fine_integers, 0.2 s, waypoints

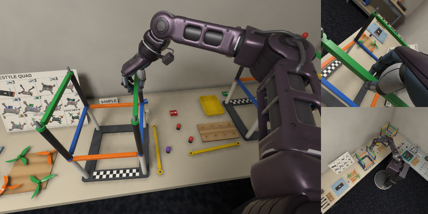R 505 -109 1151, -5 0 -100, 24 97 -1, 9, tips 12 28 105, 18 51 105, 3 50 105, -11 49 102, -23 48 91. Base. Head -23 47. Camera 125 -33 1480, 63 -26 -73, -39 -92 0
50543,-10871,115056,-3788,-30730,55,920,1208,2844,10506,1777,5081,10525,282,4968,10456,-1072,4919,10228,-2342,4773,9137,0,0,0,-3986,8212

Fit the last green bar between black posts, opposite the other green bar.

50555,-10951,114600,-3787,-30731,58,0,1107,4347,10007,1746,4408,10310,335,4385,10207,-1045,4803,10165,-2335,4779,9136,0,4,1,-3986,8232
